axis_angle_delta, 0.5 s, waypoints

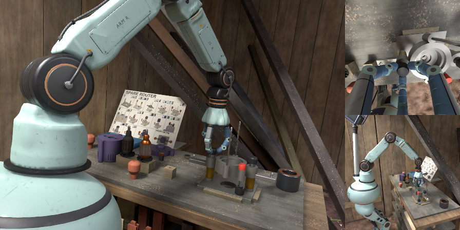R 378 -344 146, 0 -1 -100, -80 -60 0, 25, tips 0 -20 145, 19 10 146, -18 11 145. Base. Camera -543 -317 422, 97 13 -18, 15 -98 9

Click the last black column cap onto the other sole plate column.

position: -0.2 0.6 2.0; rotation: 0.01 0.01 1.00 3.0; gripper: 2.5; thumb: 0.0 0.0 -0.1; index: -0.1 -0.1 -0.1; middle: 0.0 -0.1 0.0
